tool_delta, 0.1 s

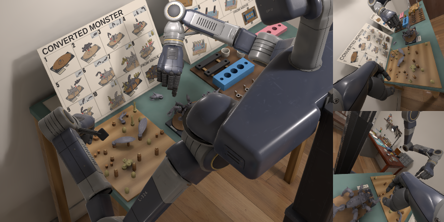R 42 1205 1209, -2 97 -23, -12 -23 -97, 7, tips 15 31 124, 15 63 125, 6 43 74, -10 40 66, -21 39 60. L -205 1183 967, 0 100 0, -23 0 -97, 9, tips 15 -30 124, 15 -64 125, 7 -44 74, -9 -40 66, -21 -39 60. Base. Camera 1345, 1 73 68, 100 -1 0

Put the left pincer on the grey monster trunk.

R488502496502499518501t500499500i500501500m500500501r500500500l500500500 L500500500500500500501t500501500i500500500m500500500r500500499l500500500 B500500500
